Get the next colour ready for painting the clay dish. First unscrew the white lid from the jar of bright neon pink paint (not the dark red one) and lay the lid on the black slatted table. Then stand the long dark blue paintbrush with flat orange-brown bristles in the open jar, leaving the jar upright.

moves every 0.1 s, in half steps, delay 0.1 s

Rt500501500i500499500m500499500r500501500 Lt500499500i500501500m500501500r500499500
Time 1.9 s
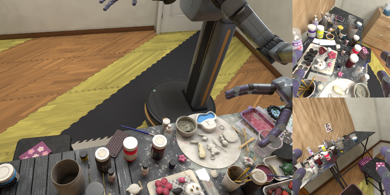C546 R472620542477516404410534528151t522413676i522587676m478587676r478413676e553656674 L587626360420555475455472585151t522588676i522412676m478412676r478588676e658635473

R501500496t500509500i500491500m500491500r500509500 L494504501498502499500t500491500i500509500m500509500r500491500
R501504491t500512500i500488500m500488500r500512500 L483508503497508498500t500488500i500512500m500512500r500488500
R504508483502502501500t500511500i500489500m500489500r500511500 L467516506493516495500t500489500i500511500m500511500r500489500
R507514473503504502500t500507499i500490499m500490499r500510499 L449526506490522493500t500493500i500511500m500511500r500489500
R509520462503504502500t500505500i500489500m500489500r500511500 L428538508489532492500t500495500i500511500m500511500r500489500
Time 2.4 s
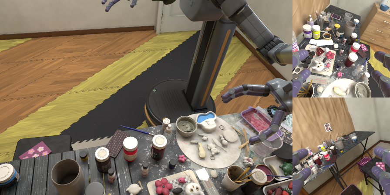C546 R472621539476517404410533529129t522426676i522574676m478574676r478426676e552656674 L582629361419556480462477589130t522574676i522426676m478426676r478574676e657635472

R511524454503504502500t500505500i500489500m500489500r500511500 L412546511484542491500t500495500i500511500m500511500r500489500
R511530442504504505500t500507500i500488500m500488500r500512500 L398550514482548495500t500494500i500511500m500511500r500489500e473494452
R513534436505504506500t500508500i500489500m500489500r500511500 L389554515481552499500t500493500i500511500m500511500r500489500e465492446
R516536433505506506500t500508500i500489500m500489500r500511500e488526455 L385556517482554505500t500492500i500511500m500511500r500489500e454496441
R518538429505506506500t500508500i500489500m500489500r500511500e496532446 L381556519485554511500t500491500i500512500m500512500r500488500e443498438
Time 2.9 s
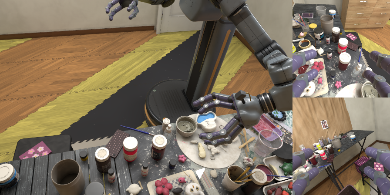C546 R475629524471519406410528534100t522436676i522556676m478556676r478444676e548659668 L555642366419558507503493600102t522565676i522443676m478443676r478557676e650634459

R518540429505506506500t500509500i500495500m500495500r500505500e501532442 L381556519487554518500t500491500i500512500m500512500r500488500e432496433
R517540431505506506500t500509500i500495500m500495500r500505500e509530443 L380554518489556522500t500491500i500511500m500511500r500489500
R515540437504506508500t500509500e514528446 L387548518488552524500t500491500i500505500m500505500r500495500
R513538443501504508500t500502500i500492499m500492499r500508499e518522454 L398540516487546522500t500491500i500504500m500504500r500496500
R513536450500504507500t500501500i500499500m500499500r500501500e519518459 L411532516485542521500i500502500m500502500r500498500e418468443
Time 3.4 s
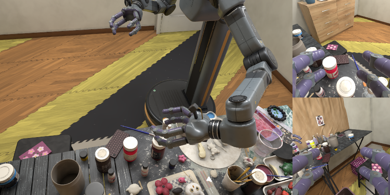C546 R479640506464520409410520540077t522450676i522547676m478547676r478453676e549668653 L523657372422546542552510585074t522550676i522457676m478457676r478543676e630632440

R513532458500504507500t500505499i500494499m500494499r500506499 L428522513481538516500t500491499i500517497m500517497r500483497e428464452
R509530462500502507500t500504500i500503500m500503500r500497500 L440518509476532513500t500496500i500501500m500501500r500499500e436470462
R509530462497500508500 L444516510470532508500t500496500
R509536460494500508500 L448512508459538503500t500499500
R507540459493500510500 L452510505451542500500
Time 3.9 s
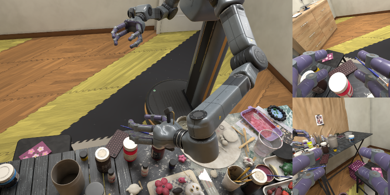C546 R482649493461516409410514541073t522454676i522546676m478546676r478454676e553671645 L505663376435549559576534556061t522541676i522461676m478461676r478539676e610623428

R506538460493498510500 L462506502450544494500
R505534465494496508500 L472506502451542490500
R504532466494496508500 L477504501453540487500
R505530469494496508500 L482504502457540485500e460480491
R502528472495496507500 L484504498463538484500e457484495
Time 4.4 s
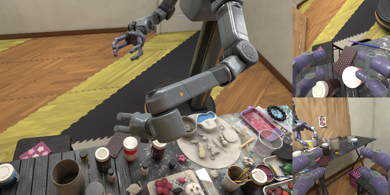C546 R484658483462507408408508539074t522454676i522547676m478547676r478453676e548671642 L497666376464578551591541502062t522541676i522460676m478460676r478540676e595615423

R501526474497496505500 L487504498467536484500
R500528468498494506500 L487506498465542483500
R502536460498490506500 L487508498459558478500
R500542451498488506500 L490508498457570477500
R497544449501488506500 L493508495464574482500
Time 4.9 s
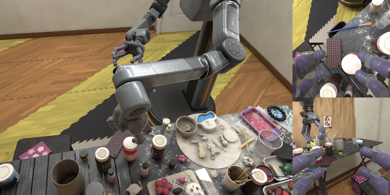C546 R484667473467502406406504533074t522454676i522547676m478547676r478453676e533667639 L495668374498596529584517449062t522541676i522460676m478460676r478540676e582614423

R500540448504486505500 L502508494474574492500
R501536450507484505500 L510508492486576500500
R498534450509484501500 L513508492492578504500
R496534453510484500500 L511508495496578509500
R497530456510486500500 L508508496500578514500
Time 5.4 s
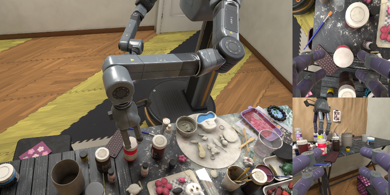C546 R484678458480505402402499520074t522454676i522547676m478547676r478453676e509655628 L497671372512599505528501404062t522541676i522460676m478460676r478540676e581613423

R496528461510486500500 L505506496501578516500
R496524463508488499500 L504506498501578513500
R492520470507490497500 L502508497499576512500
R496516475507492497500 L500508500500570510500
R495512482506496499500 L500506500501560506500
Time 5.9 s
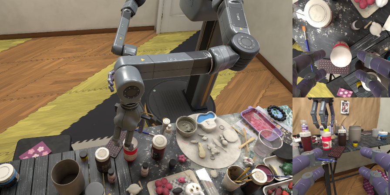C546 R483685448490512401400499510074t522454676i522547676m478547676r478453676e493639613 L497673370502600500455500411062t522541676i522460676m478460676r478540676e592607421

R498510486504498498500 L498506499500546503500
R500506490503498500500 L497506500500530500500
R499504494 L499504502500516500500
L500500500500506500500
L500498500500502500500
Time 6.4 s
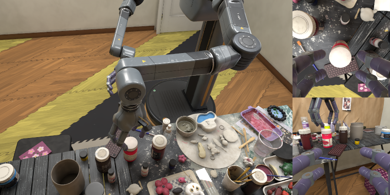C546 R482688445493514401400500508074t522454676i522547676m478547676r478453676e491634607 L497675370500600500429500430062t522541676i522460676m478460676r478540676e593606420

hold
hold
L502506501500498500500t500499500i500502500m500502500r500498500
L502514501t500492499i500512498m500512498r500488498
L503526502500498500500t500497500i500503500m500503500r500498500
L503534502t500491498i500513497m500513497r500487497
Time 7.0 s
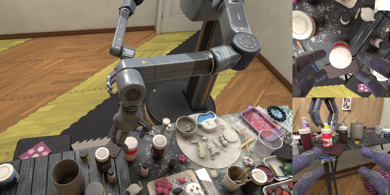C546 R482688445492514401400500508074t522454676i522547676m478547676r478453676e491634607 L497676371500600500429500429056t522538676i522463676m478463676r478537676e593607421

L502536501t500502501i500496501m500496501r500504501
L500530500t500503501
L500520500
L499510502r500503500
hold
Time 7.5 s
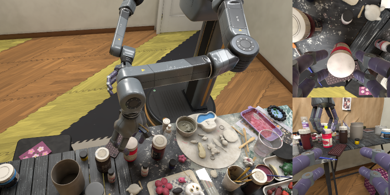C546 R482688445492514401400500508074t522454676i522547676m478547676r478453676e491634607 L497684371500600500430500429055t522537676i522464676m478464676r478537676e593609421

hold
hold
Lt500495500i500505500m500505500r500496500
L500500500r500495500
Lt500495500i500505500m500505500r500495500
Lt500495500i500506500m500505500r500495500
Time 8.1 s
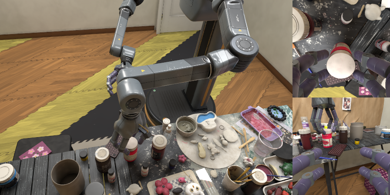C546 R482688445492514401400500508074t522454676i522547676m478547676r478453676e491634607 L497685371500600500430500429048t522534676i522466676m478466676r478535676e593610421

Lt500495500i500505500m500505500r500495500
Lt500495500i500506500m500505500r500495500
Lt500499500i500500499m500505500r500495500
Lm500501499r500495500
Lt500492498i500511497m500510497r500492498
Lt500480493i500529490m500527490r500475491
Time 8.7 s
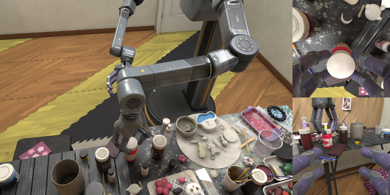C546 R482688445492514401400500508074t522454676i522547676m478547676r478453676e491634607 L497685371500600500430500429041t522529676i522469676m478472676r478528676e593610421

Lt500474490i500538485m500537485r500466485
L500494500t500475490m500535485
L499488502i500534486m500533486
L498482506t499474489i500536484m500535484r500465484
L497478515t499475490i500534486m500533486r500468486
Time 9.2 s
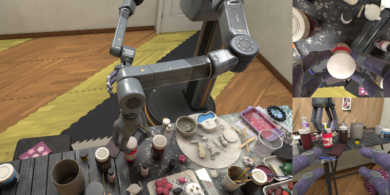C546 R482688445492514401400500508074t522454676i522547676m478547676r478453676e491634607 L497684371500600500430500429034t523526676i522473675m478475675r478526675e593609421

L493476531t499474489i500536484m500535484r500465484
L487480547t499471487i500540481m500539481r500461481
L481486565t498469486i500544478m500543478r500457478
R501500498 L478492580t498468485i500546476m500545476r500455476e507488497
R500502493 L475494588
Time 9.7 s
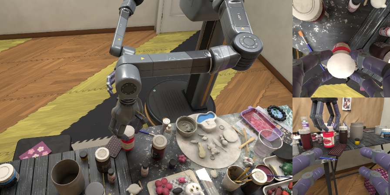C546 R482688445492514401400500508074t522454676i522547676m478547676r478453676e491634607 L494679383500600500430500429031t524524675i522474675m478475675r478525675e595607421

R500504483 L473492586
R497508469 L473494586
R499512456 L476496586
R500514448 L475494585
R498512447 L475494585
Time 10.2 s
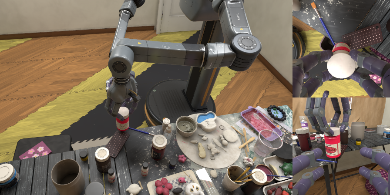C546 R482690437493514401400500507074t522454676i522547676m478547676r478453676e492633599 L487678407500600500430500429030t524524675i522474675m478475675r478525675e595608421

R497508456 L478494577
R499504467 L480494567
R499504480 L487494547
R498502489500502500500 L492496529
R499500494 L496498512i501545477m501545476r501455476
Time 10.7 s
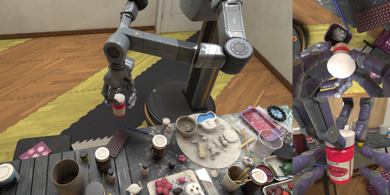C546 R481692427493514401400500507074t522454676i522547676m478547676r478453676e497632586 L481677424500600500430500429030t524524675i522474675m478475675r478525675e590613422

L499498504i501545477m501545476r501455476
Lt497469485i501545476m501545475r501455475
Li502545476m502545475r502455475
Rt500504500i500496500m500496500r500504500 Li502545477m502545476r502455476
Rt500505500i500495500m500495500r500505500 Li502545477m502545476r502455476
Rt500505500 Li502545477m502545476r502455476
Rt500505500i500495500m500495500r500505500 Li502545477m502545476r502455476
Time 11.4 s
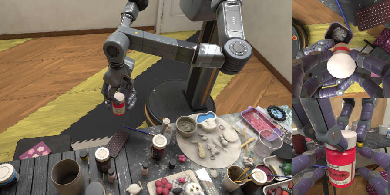C546 R481692427492514401400500508068t522457676i522544676m478544676r478456676e497632585 L481677425500600500430500429031t524524675i522474675m478475675r478525675e590614422

Rt500505500i500495500m500495500r500505500 Li502545477m502545476r502455476
Rt500505500i500495500m500495500r500505500 Li502545477m502545476r502455476
Rt500505500i500495500m500495500r500505500 Li502545477m502545476r502455476
Rt500505500i500495500m500495500r500505500 Li502545477m502545476r502455476
Rt500500499i500500501m500495500r500505500 Li502545477m502545476r502455476
